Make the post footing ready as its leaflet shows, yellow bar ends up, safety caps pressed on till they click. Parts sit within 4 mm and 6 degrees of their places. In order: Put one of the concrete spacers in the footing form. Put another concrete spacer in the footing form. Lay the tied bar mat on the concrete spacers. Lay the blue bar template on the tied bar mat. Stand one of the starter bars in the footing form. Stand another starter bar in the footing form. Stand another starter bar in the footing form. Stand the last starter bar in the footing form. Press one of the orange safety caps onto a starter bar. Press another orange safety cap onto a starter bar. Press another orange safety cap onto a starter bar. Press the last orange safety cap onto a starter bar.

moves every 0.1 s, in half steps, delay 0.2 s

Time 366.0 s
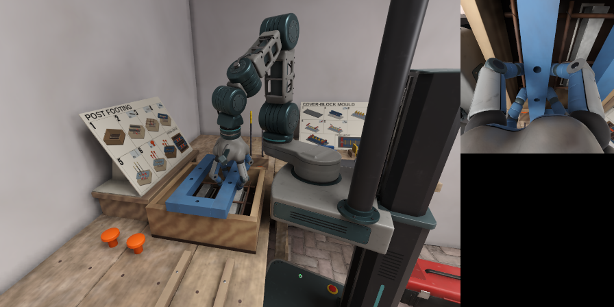C522 R500582399501599515446488583053t500463656i536500657m500535657r463500657e538473431

Ri452497470m498451468r550497469
Ri452497470m498451468r550497469
Ri452497470m498451468r550497469
R500502500500500500500t500527488i460498477m498459476r542498477
Rt500511497i483499494m499483494r517499494
Rt500499500i501500500m500501500r499500500
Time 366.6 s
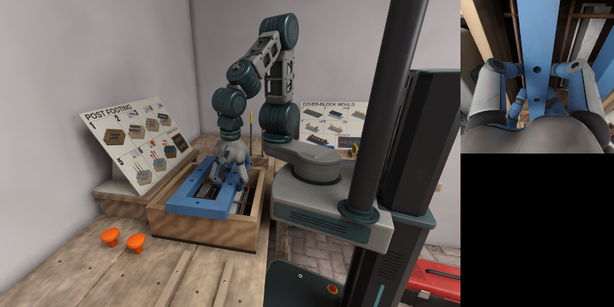C522 R500582399501599514446489583053t500463656i536500657m500535657r463500657e538474431

R502502501501500502500t500497500i503500500m500503500r497500500
Rt500496500i504500500m500504500r496500500
Rt500492500i508500500m500510499r493500500
Rt500491501i509500501m500510500r492500501
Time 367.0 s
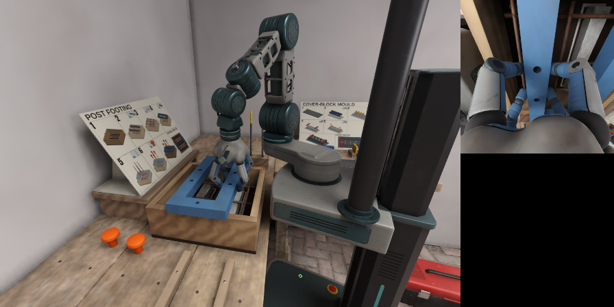C522 R500582399501599514446489583060t500460656i539500657m500539657r459500657e538474431

Rt500495501m500507500r495500501
Ri502500500m500502500r498500500
Rt500501500
Rt500501500m500499500r501500500
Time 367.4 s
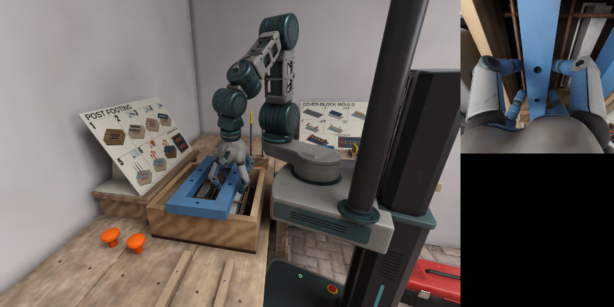C522 R500583399501599514446488583075t500453657i547500657m500547657r453500657e538474431

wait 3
R500498500
R500482500
R500464500
R500454500
R500454500
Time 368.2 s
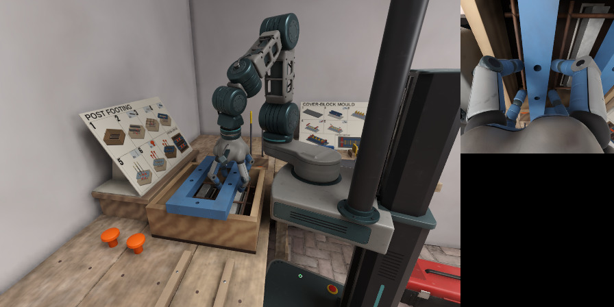C522 R500579399500599514446488583075t500453657i547500657m500547657r453500657e540473433

R500470500
R500488500
hold
hold
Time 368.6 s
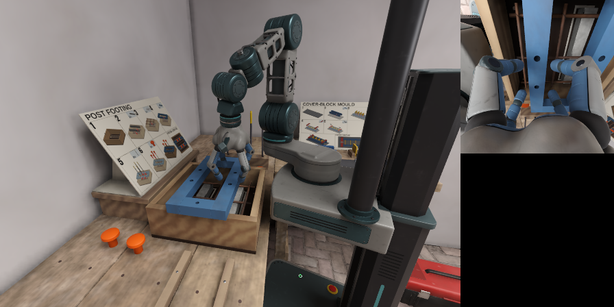C522 R500572399500599514446488583075t500453657i547500657m500547657r453500657e542473436

hold
hold
hold
R498502499
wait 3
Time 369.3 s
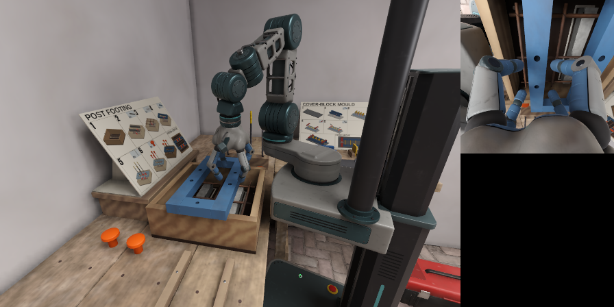C522 R500573399501599514446488583075t500453657i547500657m500547657r453500657e542473436

R499474502t500504500i496500500m500496500r505500500
R498448508t500512500i488500500m500488500r512500500
R496428528498500501500r512500500
R496422551497500503500t500512500i488500500m500488500r512500500
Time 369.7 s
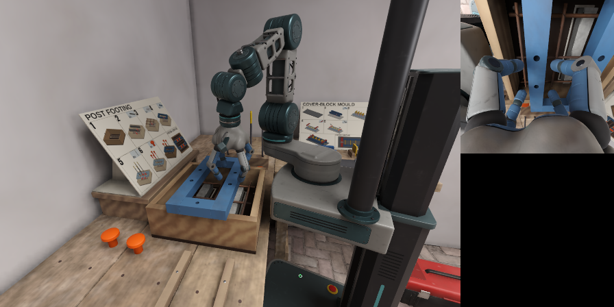C522 R500569399500599514446488583071t500455657i545500657m500545657r456500657e544473438

R497428576497500503500t500511500i489500500m500489500r511500500
R497440591497500503500t500508497i488500496m500488496r513500496
R500452600498500501500t500503500i497500500m500497500r504500500
R503460607498502501500t500506498i490500497m500490497r510500496
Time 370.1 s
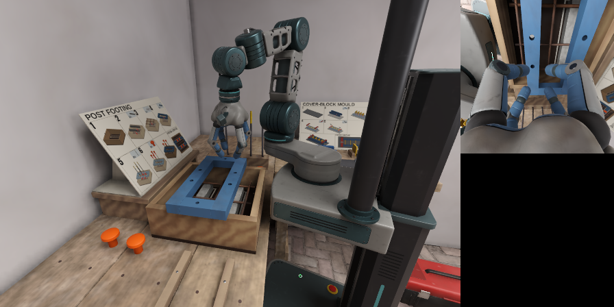C522 R499553413498599511445490583038t500472657i529500657m500529657r472500657e556474448

R504466609t500517493i475500488m500475488r525500487
R506470610498500501500t500502499i496500499m500496499r504500499
R508474610498500499500t500509497i486500494m500487494r513500494
R507476612498500499500t500490505i515500507m500514507r484500507
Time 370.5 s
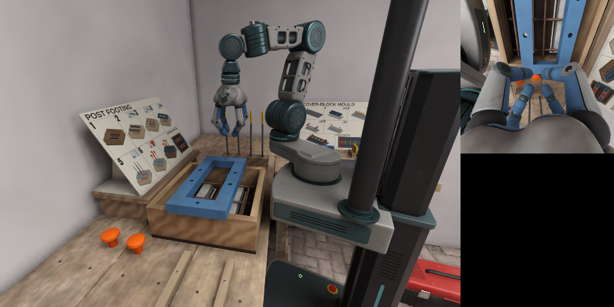C522 R499546432497600508446491584012t500483652i513500651m500514651r488500650e569476450

R508480610498500499500t500492504r486500506
R508482610496500499500i514500506
R509484613496502499500
R511484613497502497500
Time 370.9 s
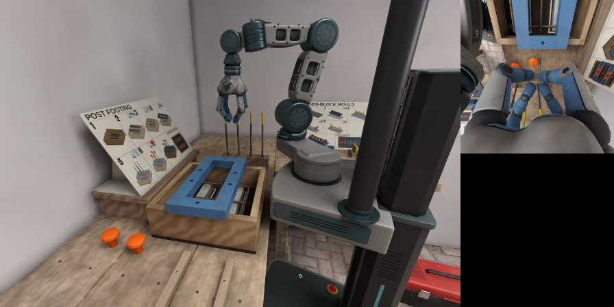C522 R501540455497600505446494584029t500475657i523500656m500523656r477500656e574474445

R512486610497500497500e470492516
R511488607496500499500
R512492597496500499500
R507494583
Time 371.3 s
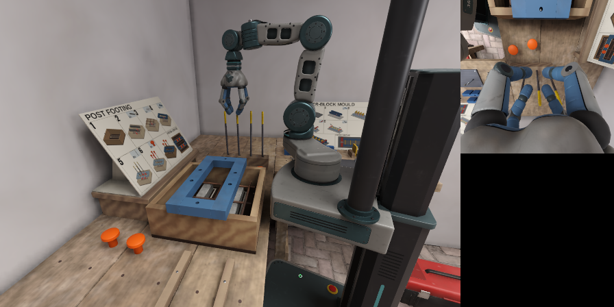C522 R503537478500600501446499584034t500473657i527500657m500526657r473500657e568473447

R507498564
R507500548
R503502526
hold
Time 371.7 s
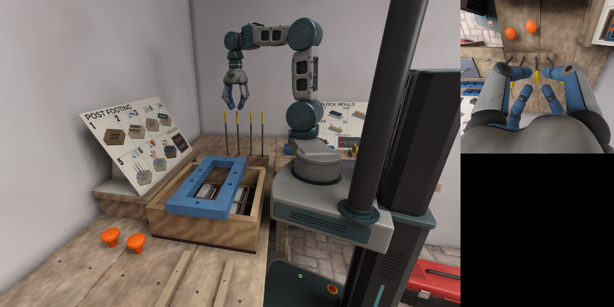C522 R506536494500600500446500584034t500473657i527500657m500526657r473500657e563474452

hold
hold
hold
R502520501t500505500i495500500m500496500r504500500
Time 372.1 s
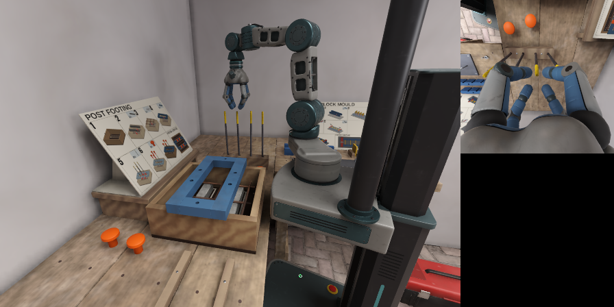C522 R506536496500600500446500584034t500473657i527500657m500526657r473500657e563474452

R502542501
R506554502t500505500m500496500r504500500
R507554504t500505500i495500500m500496500r504500500
R507546506t500505500i495500500m500496500r504500500
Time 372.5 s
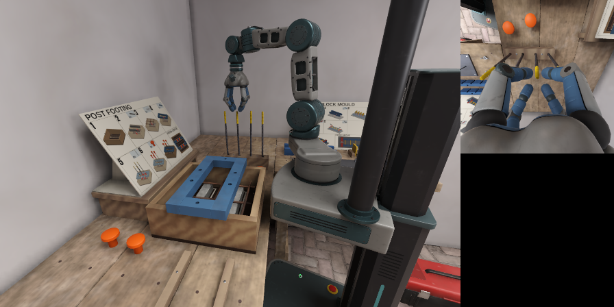C522 R506543497500600500446500584026t500478657i522500657m500523657r477500657e563474452

R505534505t500505500i495500500m500496500r504500500
R503518503t500505500i495500500m500496500r504500500
R502506501t500505500i495500500m500496500r504500500
Rt500505500i495500500m500496500r504500500
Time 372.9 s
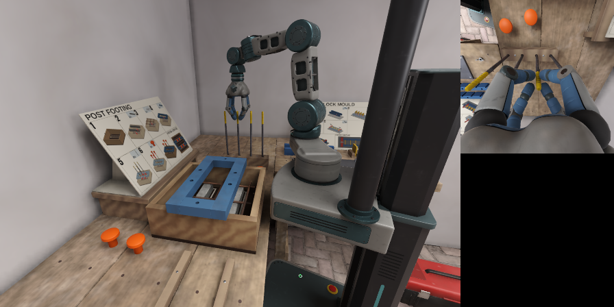C522 R507551498500600500446500584016t500483657i518500657m500519657r481500657e563474453

Rt500505500i495500500m500496500r504500500
Rt500505500i495500500m500496500r504500500
Rt500501500i495500500m500501500r505500500
Ri494500500m500501500r499500500
